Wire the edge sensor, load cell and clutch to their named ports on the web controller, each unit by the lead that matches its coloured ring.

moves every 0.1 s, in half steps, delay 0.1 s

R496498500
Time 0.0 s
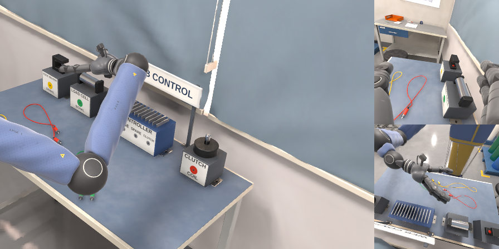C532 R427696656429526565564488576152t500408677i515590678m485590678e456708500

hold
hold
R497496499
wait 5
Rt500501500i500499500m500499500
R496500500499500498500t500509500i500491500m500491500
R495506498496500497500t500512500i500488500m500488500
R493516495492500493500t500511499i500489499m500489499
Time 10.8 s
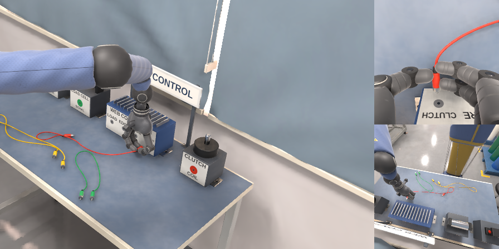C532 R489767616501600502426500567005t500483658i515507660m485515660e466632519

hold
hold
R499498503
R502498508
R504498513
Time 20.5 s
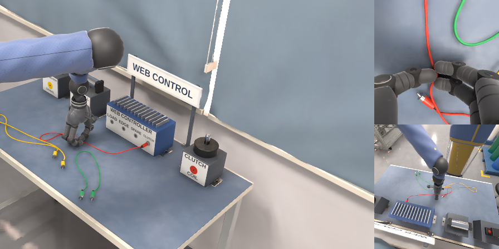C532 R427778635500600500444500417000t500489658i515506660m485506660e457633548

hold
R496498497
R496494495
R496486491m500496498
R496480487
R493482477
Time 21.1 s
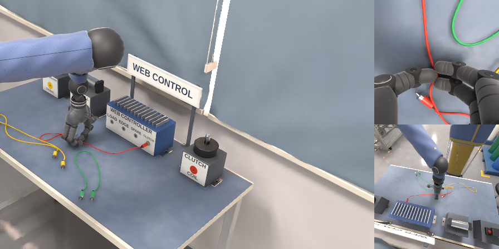C532 R427776634500600500444500417000t500489659i515506660m485506660e458632547

R489488468
R485494460
R485498456
R488504461
R490508471498500501500e506506486
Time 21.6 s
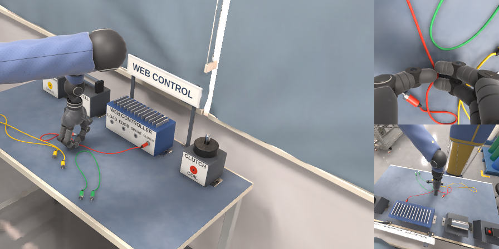C532 R424775624501600501444501417000t500489659i515506660m485506660e461631539

R492508484e504506494
R494504492e500506500
hold
hold
hold
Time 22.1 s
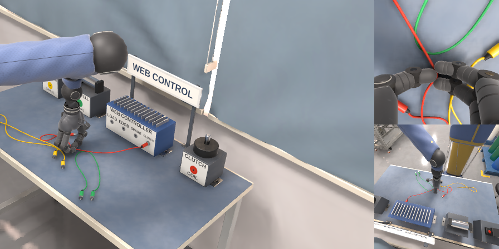C532 R423777621500600500444500417000t500489659i515506660m485506660e461632538

hold
Ri500496498
Rt500502498i500500499m500500499
Rt500495499i500508500m500508500
Rt500490500i500513500m500514500
Rt500490501i500514501m500514501
Ri500508501m500508501
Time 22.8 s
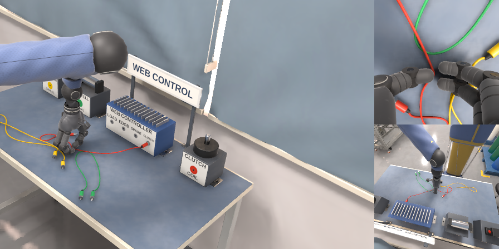C532 R423777621500600500444500417014t500480658i515517660m485517660e461632538

Rt500498500i500503500m500503500
hold
hold
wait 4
R497494499
R497488499
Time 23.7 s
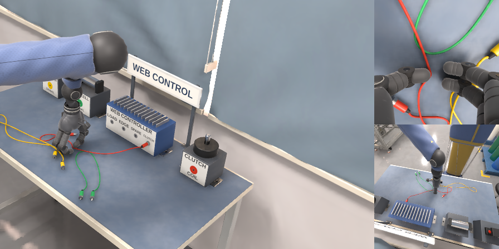C532 R423776621500600500444500417019t500478658i515520660m485520660e461631538

R498476501500504500500
R497468504500508500500
R494470505500514500500
R495478507500522500500
R495486512499530498500
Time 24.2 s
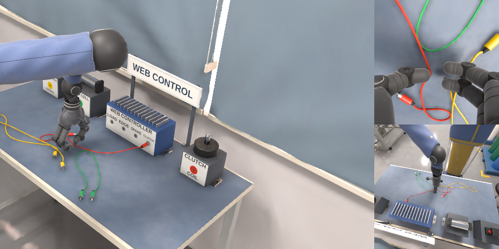C532 R423771621500600500437500422019t500478658i515520660m485520660e461629537

R494492514499534498500
R491496513500536500500e498508510
R493496512500536500500
R493494512502536499500
R493494512500536500500
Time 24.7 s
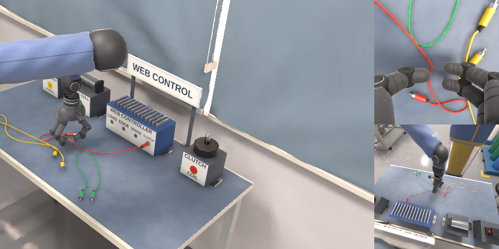C532 R422769625500600500416500446019t500478658i515520660m485520660e461631539

R493494512500536500500
R493496512499536498500
R493494512499536498500
R493494512500536500500e496508511
R493496512502536499500
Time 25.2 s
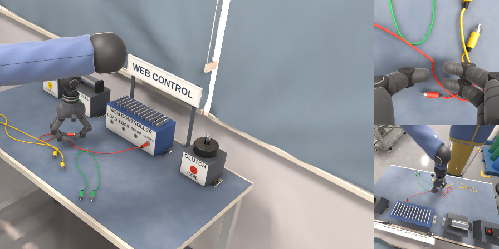C532 R421768628500600500402500478019t500478658i515520660m485520660e460633541

R494494514502534499500
R493494512500534500500
R493494512500536500500
R493496512499536498500
R492494515500536500500
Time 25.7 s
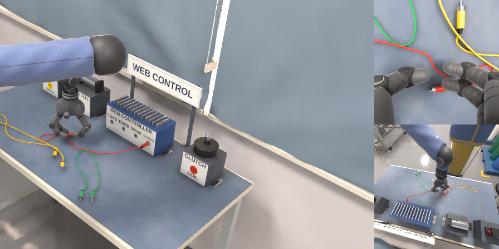C532 R420768632500600500401500512019t500478658i515520660m485520660e460636544

R492494515500536500500e496508511
R495494512500536500500
R493494512502536499500
R492496511501536497500
R493494512499536498500
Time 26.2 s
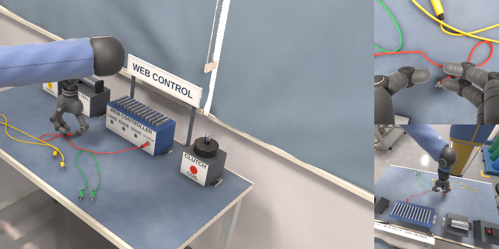C532 R418767635501600500410500545019t500478658i515520660m485520660e459638546

R491494513500536500500
R491494513500536500500
R493494512500536500500e497508508
R493496512500536500500e497506508
R493496512500536500500
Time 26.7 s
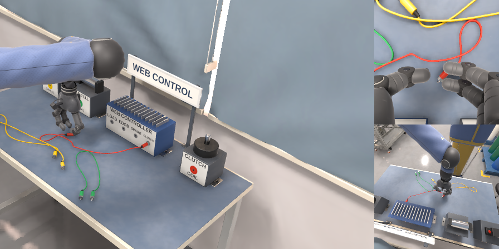C532 R417766639501600500431501572019t500478658i515520660m485520660e458640548

R494494514500536500500
R493494512502534499500e495492512
R493494512502534499500e488476521
R493494512500536500500e491488518
R493496512500532500500e495504512
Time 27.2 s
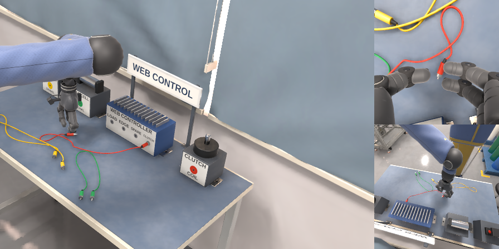C532 R416765643501600500459500591019t500478658i515520660m485520660e456638552

R495494509502528499500
R496494506502520499500
R497496504500510500500
R496498502500504500500
hold
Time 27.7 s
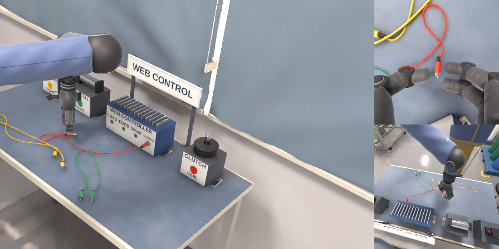C532 R415765645501600500477500597019t500478658i515520660m485520660e456639553

hold
hold
R496502500
R496510502499502498500
R495524503
R493534504500504500500
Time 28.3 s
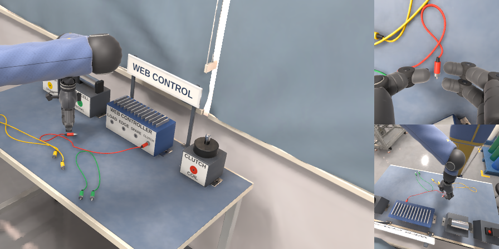C532 R415767645501600500478500598019t500478658i515520660m485520660e456641554

R493538504500504500500
R495534503
R496528500500502500500
R497518499
R497510499e499504503
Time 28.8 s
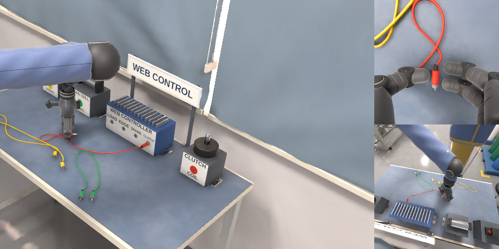C532 R414776645501600500480500598019t500478658i515520660m485520660e455648556

R497506499e499500503
Re500504500
hold
hold
hold
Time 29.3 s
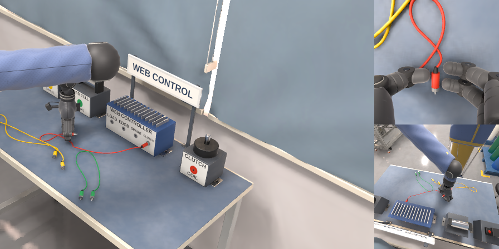C532 R414778645501600500480500598019t500478658i515520660m485520660e455647556

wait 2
Rt500506500i500496500m500495500
hold
Ri500496500
Rt500503500i500496500m500495500
Rt500498500i500495500m500501500
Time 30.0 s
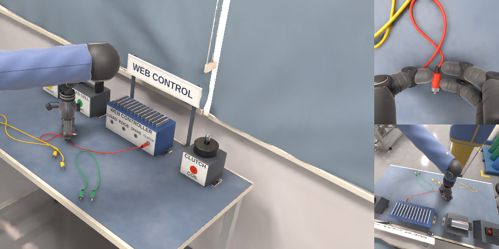C532 R414778645501600500480500598010t500483658i515516660m485516660e455647556

Rm500501500
Ri500495500
Ri500495500
Ri500495500
Ri500495500
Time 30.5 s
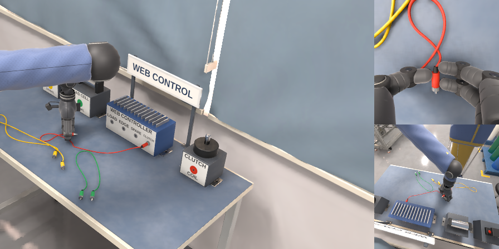C532 R414777646501600500480500598010t500481658i515511660m485516660e455647556

Ri500495500
Ri500495500
Ri500494499
R497500499t500504499i500497498m500497499
Rt500511495i500493495m500492496
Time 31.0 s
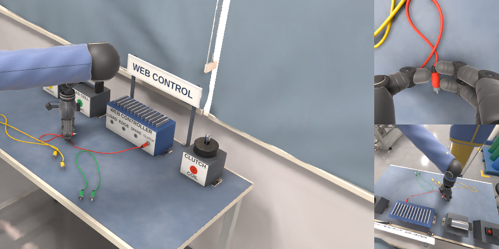C532 R414777646501600500480500598009t500480659i515506661m485517660e455647556

Rt500516492i500489493m500488494
Rt500517491i500487492m500487494
hold
Rm500487494
Ri500486492
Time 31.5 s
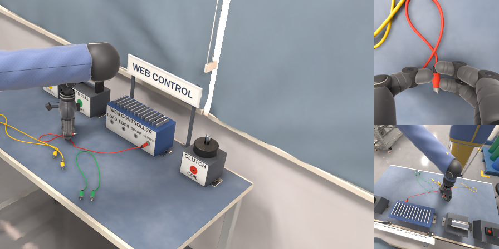C532 R414777645501600500480500598005t500484658i515507660m485515660e455647556

hold
R497498499
R497496499
R497492499
R497486499
R501476497504498498500
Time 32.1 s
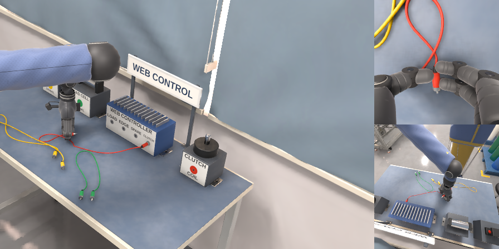C532 R414777645501600500480500598004t500484658i515507661m485515660e455647556

R506466495506496495500
R514458489512494492500
R523452480518492487500
R538450468524490481500t500516491i500485491m500487493e531468418
R552456457529488477500e535474398
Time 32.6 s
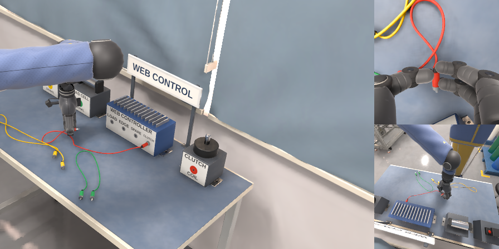C532 R419767642509599511475491596004t500484658i515507661m485514660e460639543

R569466449529488473500e535484385
R580478441527488469500e533500380
R590486438522488467500e528510375
R596494436516490470500e523516378
R598498432509490473500e517516380
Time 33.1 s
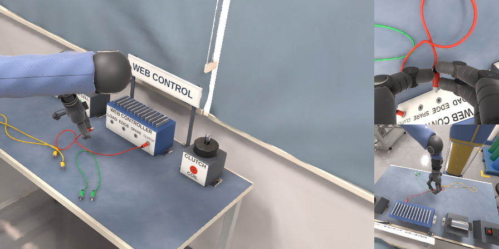C532 R441760628532588536459478589004t500484658i515507661m485514660e468638511

R598496432499490476500e509512387
R601496433492492479500e504506403
R602496435489492483500e500502409
R602494435489492486500e498500414
R600494436487492486500e495498420
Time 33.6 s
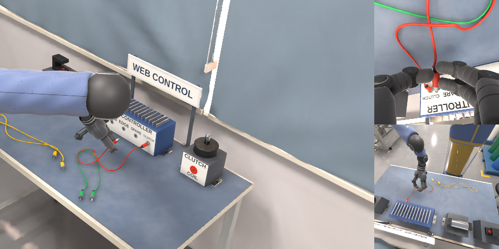C532 R469760609544582536449490585004t500484658i515507661m485514660e468638485

R602494435486492489500e494498427
R602496435485492492500e493514426
R603494437481492498500e491522431
R603494437478490506500e493514450
R604492439476490514500e495492476
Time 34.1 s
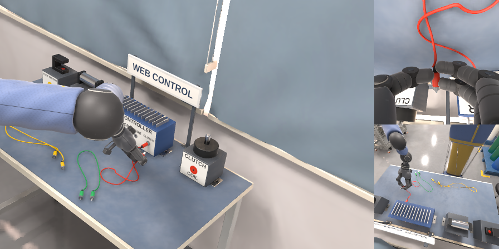C532 R498759591546585527441506581004t500484658i515507661m485514660e466640467

R604492439473490522500e499484503
R599496447471488527500e504488531
R590498461474488533500e509486565
R579504479476488534500
R566508499481490529500
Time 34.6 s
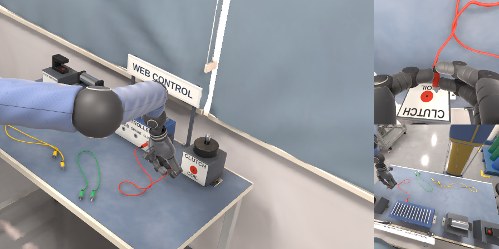C532 R524760576520597510430507571004t500484658i515507661m485514660e467636477

R547514515485492523500
R534518524490494516500
R525516528494496510500
R516514523495498504500
R509508518
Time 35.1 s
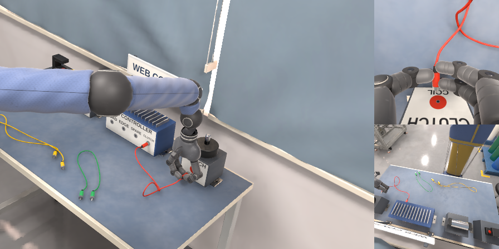C532 R535765580501600501425500566004t500484658i515507661m485514660e469640500

R504504509
hold
hold
R496496502
hold
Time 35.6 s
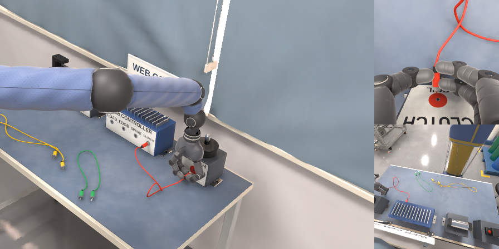C532 R536766582501600501425500566004t500484658i515507661m485514660e469640503

hold
hold
hold
hold
hold
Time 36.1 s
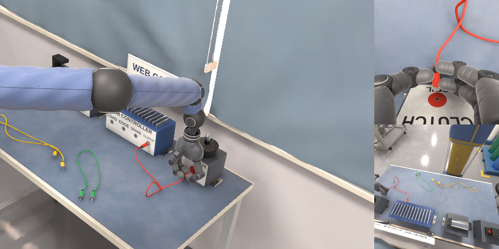C532 R536767582501600501425501566004t500484658i515507661m485514660e469640503

R499496503502500499500
R501496506504500498500
R503498510505502497500
R504498513506504495500
R506498513505502496500
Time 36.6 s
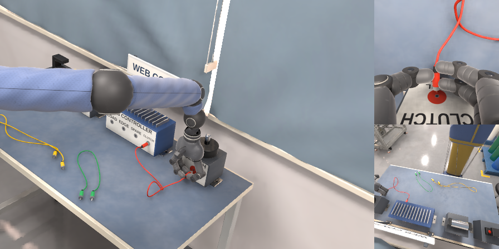C532 R538767585503600504426500567004t500484658i515507661m485514660e469641501

R505496511504500498500
R503496512502500499500
R503496510
R503496510
R503494512
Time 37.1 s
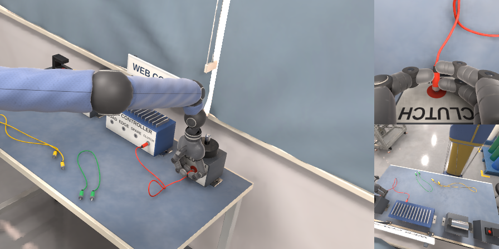C532 R539767587504600506426499567004t500484659i515507661m485514660e469642503

R504494513
R505494515
R504494513
R504494513
hold
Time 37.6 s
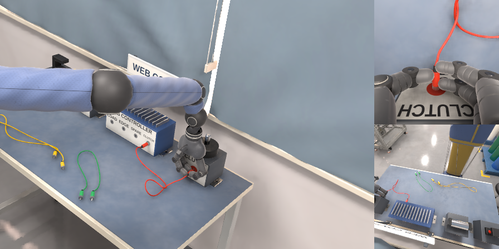C532 R539767588504600505426499568004t500484659i515507661m485514660e469642505

hold
hold
hold
hold
hold
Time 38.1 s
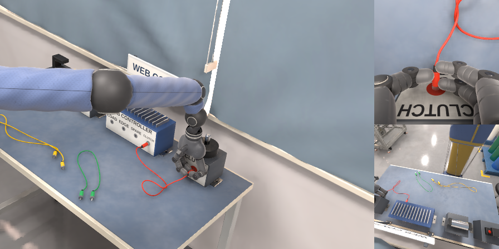C532 R539767588504600505426500568004t500484659i515507661m485514660e469642505

hold
hold
R503494512
R503494510
R499492507
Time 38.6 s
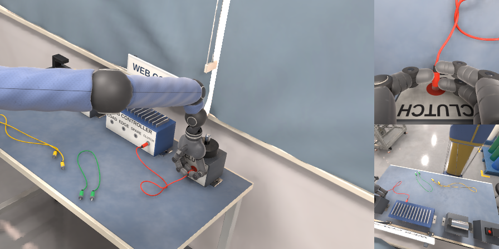C532 R539766588504600505426500568004t500484659i515507661m485514660e469642505

R498492505
R499492507
R500490509
R502490513
hold
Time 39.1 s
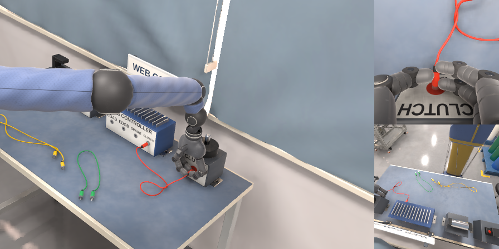C532 R539766588504600505426499568004t500484659i515507661m485513660e469642504

hold
hold
R501492506
R499494503
R497494499
R495494498e499498507
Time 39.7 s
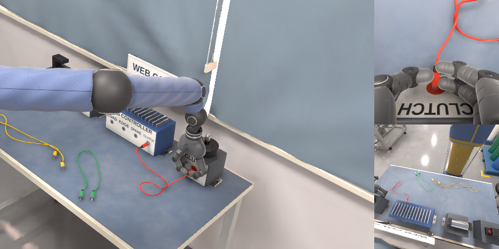C532 R539766588504600505426499567004t500484659i515507661m485513660e469642504

R495496498e499500512
hold
hold
hold
Rt500517490i500484491m500487493
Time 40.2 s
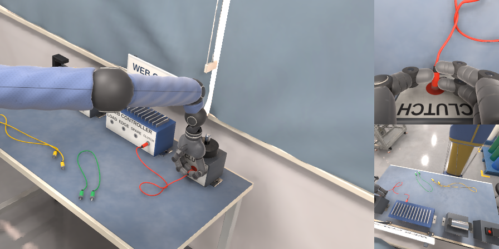C532 R539766588504600506426499567003t500484659i515507661m485513660e469641504

Rt500512493i500491494m500492495
Rt500502498i500503497m500500498
Rt500495500i500511498m500506499
Rt500494501i500512499m500507500
Rt500493501i500510500m500506501
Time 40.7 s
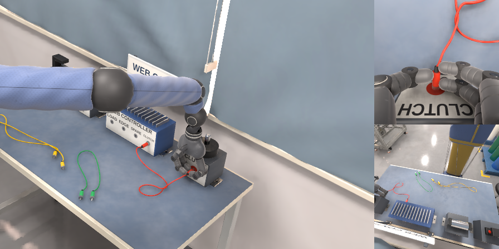C532 R539766587504600505426499567014t500481659i515516660m485518660e469641503

Rt500497500i500504501
Rt500500499i500501500m500501500
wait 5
R497494499
hold
hold
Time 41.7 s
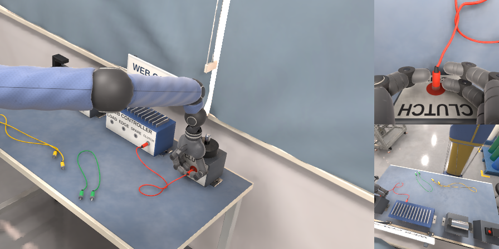C532 R539766587504600506426499567019t500479658i515521660m485520660e469641503

hold
R496494500
R495492498
R494486496
R490480494
R485476487500498500500
